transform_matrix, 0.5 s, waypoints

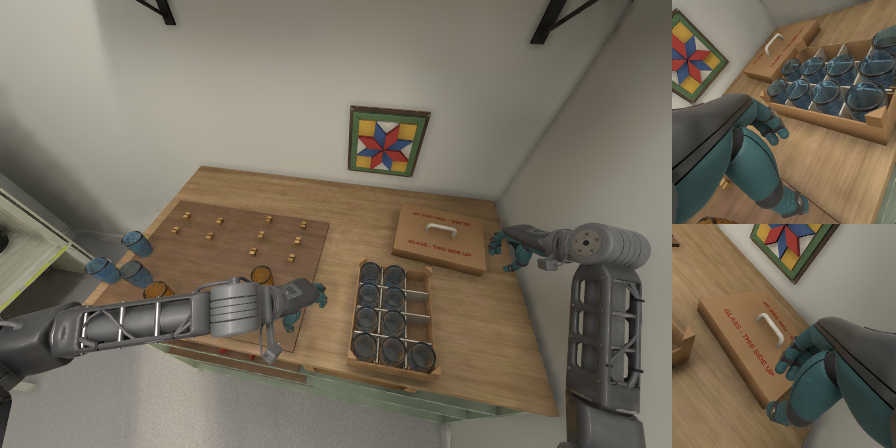R 665 -299 1035, 0 0 -100, 92 40 0, 34, tips 15 22 124, 23 71 125, 6 71 125, -10 41 67. L 427 138 996, 0 0 -100, -86 52 0, 71, tips 15 -4 125, 24 -90 125, 7 -90 125, -10 -40 66. Base. Camera 235 19 1574, 63 16 -76, 24 -97 0
right matrix: -0.402 0.915 0.001 0.665 0.915 0.402 -0.001 -0.299 -0.002 0.001 -1.000 1.035; gripper: 0.034; thumb: 0.015 0.022 0.124; index: 0.023 0.071 0.125; middle: 0.006 0.071 0.125; ring: -0.010 0.041 0.067
left matrix: -0.515 -0.857 0.003 0.427 -0.857 0.515 -0.003 0.138 0.001 -0.004 -1.000 0.996; gripper: 0.071; thumb: 0.015 -0.004 0.125; index: 0.024 -0.090 0.125; middle: 0.007 -0.090 0.125; ring: -0.010 -0.040 0.066
base: 0.000 0.000 0.000

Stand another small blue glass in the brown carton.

right matrix: -0.402 0.916 0.001 0.665 0.916 0.402 -0.002 -0.299 -0.003 0.000 -1.000 1.035
left matrix: -0.590 -0.808 -0.001 0.433 -0.808 0.590 -0.001 0.344 0.001 0.001 -1.000 0.997; index: 0.024 -0.089 0.125
